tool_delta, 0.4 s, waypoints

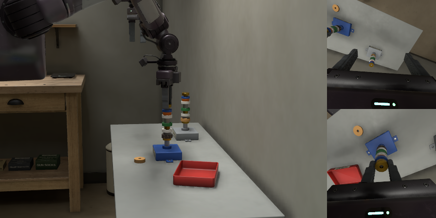R 13 282 1623, 0 100 0, 27 0 96, 29. L -100 70 1874, 0 100 0, -40 0 92, 110. Base. Camera 467, 0 18 98, 100 0 0

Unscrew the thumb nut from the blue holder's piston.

R500500499500500500515 L503494507501497511496 B500500500
